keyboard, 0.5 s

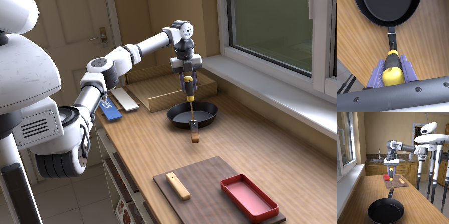R 14 536 1426, 1 100 0, 99 -1 12, 32. Base. Camera 760, -5 40 91, 99 12 0

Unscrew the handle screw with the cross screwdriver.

> a1 s1 k1 q64 x9
